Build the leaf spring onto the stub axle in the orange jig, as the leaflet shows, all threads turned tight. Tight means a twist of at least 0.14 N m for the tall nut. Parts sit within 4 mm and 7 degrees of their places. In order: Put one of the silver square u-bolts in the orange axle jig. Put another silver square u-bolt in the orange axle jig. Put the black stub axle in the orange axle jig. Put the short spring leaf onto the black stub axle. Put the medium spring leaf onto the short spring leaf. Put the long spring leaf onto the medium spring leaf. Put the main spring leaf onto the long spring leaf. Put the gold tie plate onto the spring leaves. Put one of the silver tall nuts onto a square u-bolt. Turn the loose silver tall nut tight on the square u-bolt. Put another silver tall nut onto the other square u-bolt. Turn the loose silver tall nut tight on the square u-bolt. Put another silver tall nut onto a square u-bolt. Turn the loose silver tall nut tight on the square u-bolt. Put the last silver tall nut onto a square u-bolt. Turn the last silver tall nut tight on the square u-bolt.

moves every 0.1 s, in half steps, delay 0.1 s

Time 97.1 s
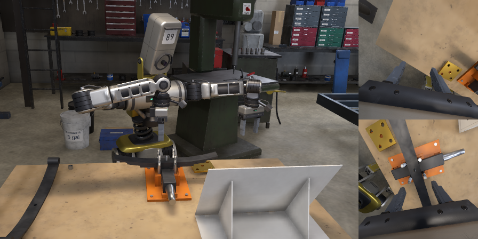C519 R485626560500600499501499400066e418589548 L584638604500600500412500452064e597600672

R392504452500542500500
R392524452500544500500
R392532454502544501500
R392534454502544501500
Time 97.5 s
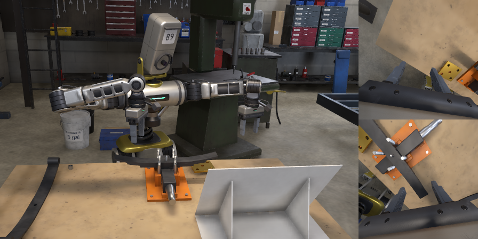C519 R462627550501600500470500405066e395591553 L584637603500600500412500452064e597600672

R391536453499542502500
R391536453499542502500
R393534453500544500500
R393534453502544501500
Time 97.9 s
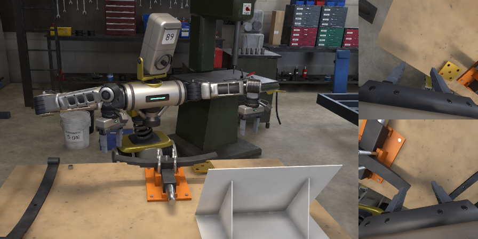C519 R439635540501600500442500419066e375599563 L584637603500600500412500452064e597600672

R393534453500544503500
R392534454499542502500
R392534454500542500500
R392534452500544500500
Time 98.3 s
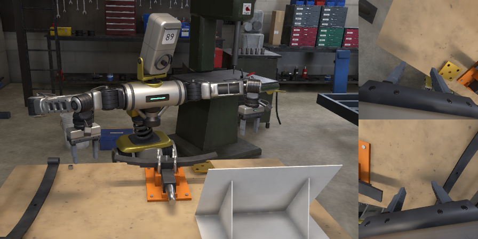C519 R416642530500600500419500441066e364604574 L584637603500600500412500452064e597600672

R392536452499544502500
R393538453499542502500
R397544455499540502500
R405556458499538502500
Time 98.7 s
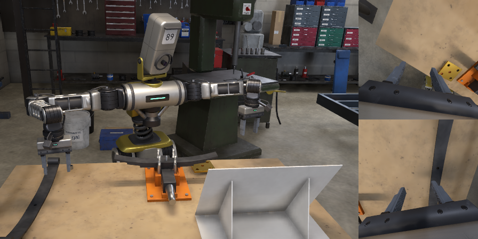C519 R393650520500600500405500470066e358606582 L584637604500600500412500452064e597600672

R419568463499534502500
R441572471500524500500
R467564483498514499500
R489546491497506500500
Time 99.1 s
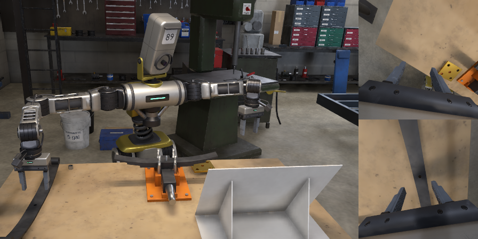C519 R377664514500600501400500491066e358607583 L584637603500600500412500452064e597600672

R498522499
hold
hold
R501500498
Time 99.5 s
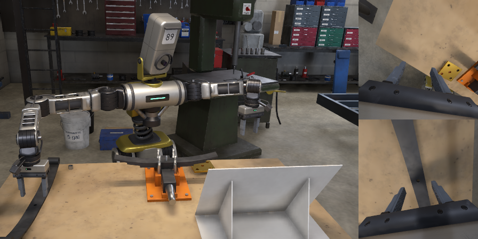C519 R376668513500600500400500493066e358607583 L584637603500600500412500452064e597600672

R501510498500500500492
R501536498
R500554497
R500552497500498500500
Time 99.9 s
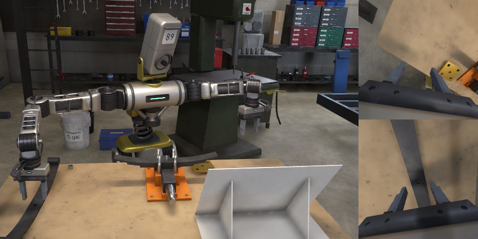C519 R377673513500600500400500493058e358608582 L584637604500600500412500452064e597600672

R500536500
R502518501
hold
R500500500
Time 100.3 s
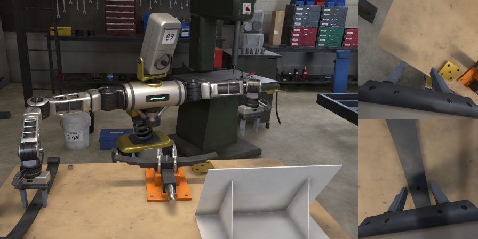C519 R376680513500600500400500492058e359609581 L584637604500600500412500452064e597600672

R500500500500500500460
R500500500500500500460
R500500500500500500460
R500500500500500500490
R500500500500500500490
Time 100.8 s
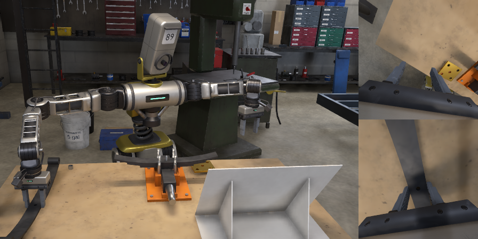C519 R376680513500600500400500492044e359609581 L584637603500600500412500452064e597600672

R500500500500500500490
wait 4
R500486500
R503468500
R508442499500498500500
R521418499498494499500
R541400503498486499500
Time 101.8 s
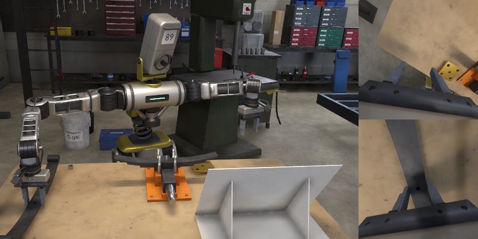C519 R377676513500600501400500492044e359608581 L583637603500600500412500452064e597600672

R560400506497480500500
R583416507497472500500
R598434511498466499500
R606448510498462499500
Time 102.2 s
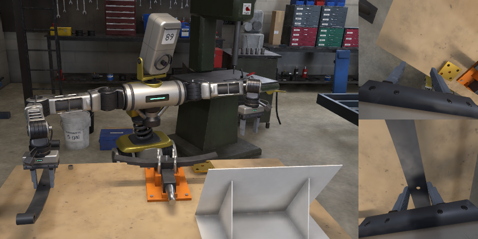C519 R388658514499600501402500478044e360607580 L584637603500600500412500452064e597600672

R609456513498464499500
R611462514498464499500e535492459
R609464516498462499500e540488458
R608462520498460499500e541488456
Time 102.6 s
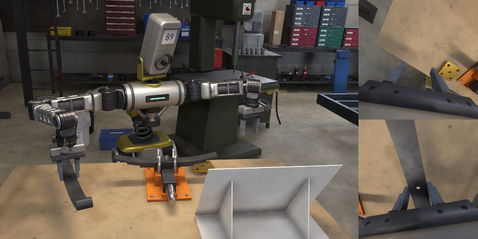C519 R411651517500600501412500452044e366606571 L584637603500600500412500452064e597600672

R608462527500460500500e543490458
R605462533498462499500e547490459
R603464539498462499500e552488460
R601462545498462499500e556488461
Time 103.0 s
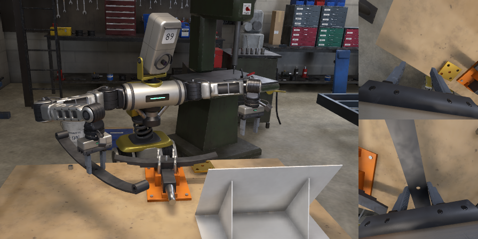C519 R434645522499600500430500428044e376604562 L584637603500600500412500452064e597600672

R598462551500460500500e559480463
R596462557498460499500e558480468
R592464561498460499500e561480470
R588462566500462497500e564482473
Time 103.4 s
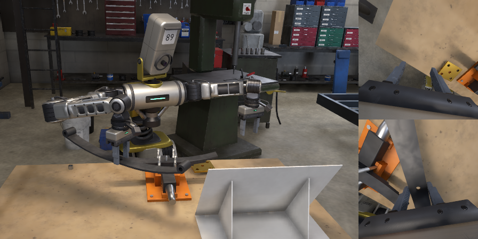C519 R455640532499600500454500411044e388601554 L584637603500600500412500452064e597600672

R586464569501462498500e570480475
R585466570501462498500e575476479
R583468572500462500500e574460486
R582476573498464499500e577460492
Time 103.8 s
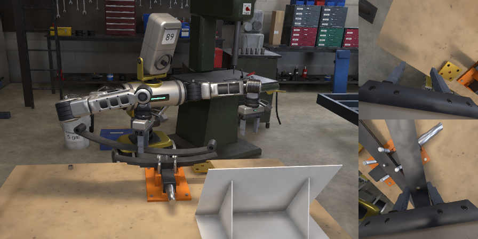C519 R473634546499600501482500402044e404597548 L584637603500600500412500452064e597600672

R579490571498466499500e578474494
R565512557501470498500e566496495
R548526540501478498500e548510496
R526532522501490498500e527518496
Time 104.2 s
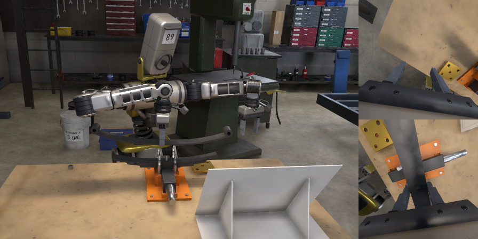C519 R489634561499600500508500400044e420592547 L584638603500600500412500452064e597600672

R511528512498498499500e510514498
R502514504500500500500e498506499
Re500498500
hold
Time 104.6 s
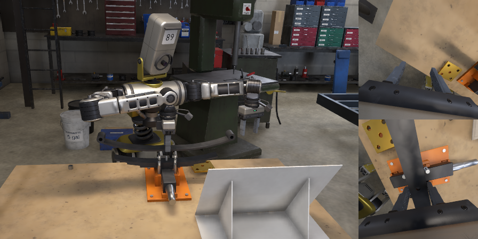C519 R493642564500600500513500401044e424596546 L584637603500600500412500452064e597600672

hold
R498498499
R498506499498500499500
R497510500
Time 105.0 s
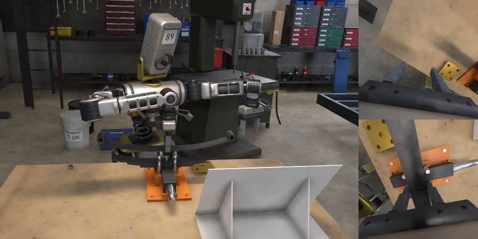C519 R493642564500600500513500401044e424596546 L584637603500600500412500452064e597600672

R499506502
R499508502
R499510502
R500508500
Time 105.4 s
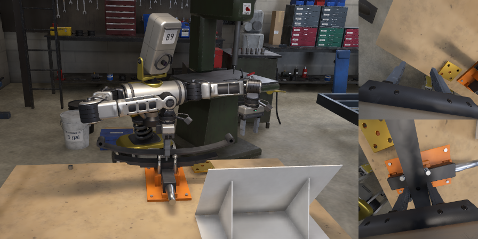C519 R493646563501600500513500401044e423598546 L584637603500600500412500452064e597600672

R502504501
R502504501
R500506503
R499506502
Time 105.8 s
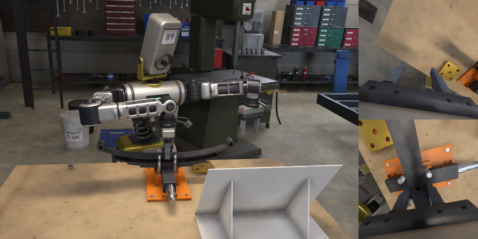C519 R493650563500600500513500401044e423600546 L584637603500600500412500452064e597600672

R499506502
R499504502
R500502500
R500496500
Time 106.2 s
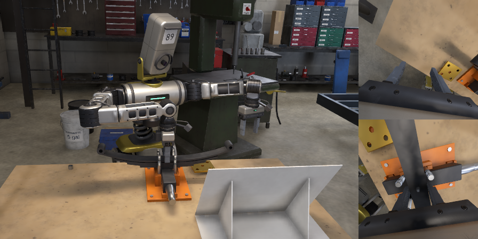C519 R493653564500600500513500401044e423602546 L584637603500600500412500452064e597600672

hold
hold
R500490500
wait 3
R499500502500500500514 L522496489
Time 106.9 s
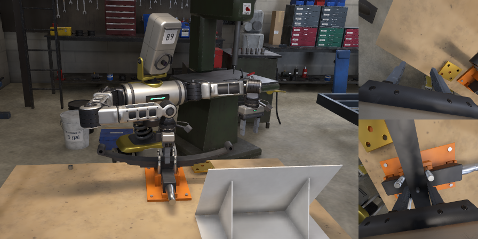C519 R493654563500600500513500401044e423602546 L584637603500600500412500452064e597600672

R499496502 L546492476
R499480502 L568488463
R500460500 L577490457
R503432503 L565502463500500500500
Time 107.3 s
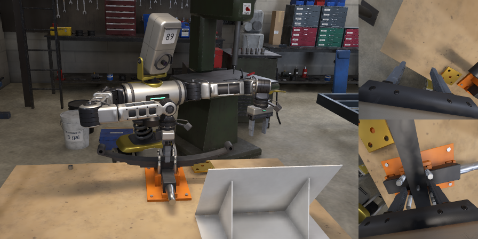C519 R493651563501600500513500401058e423601546 L594636598500600500412500452064e597599668

R509412508500500500500 L543512476
R528410523500498500500 L522512489
R550426539500498500540
R572464555500496500540 L501500498
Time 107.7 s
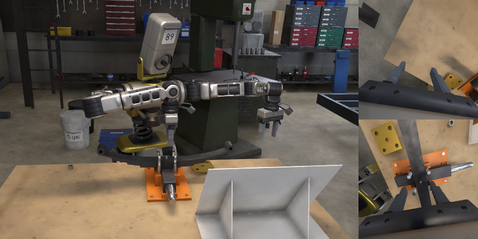C519 R497633567501600500514500401058e427593547 L602637593500600500412500452064e597599663

R584500565502494501540
R589520569502494501513
R590524570500494500500
R587532567500494500500
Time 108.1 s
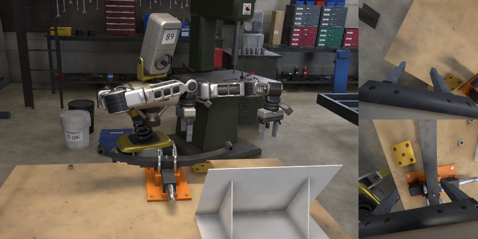C519 R515633580500600500518500402110e447590552 L602637593500600500412500452064e596599663

R582544561
R567568548498496499500
R547590534 L500500500
R527600520501498498500
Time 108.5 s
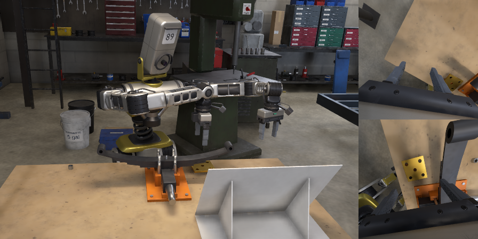C519 R530644592499600500521500402110e465593560 L602637593500600500412500452064e596599663

R515598510
R505580504
R502558501
R500530500
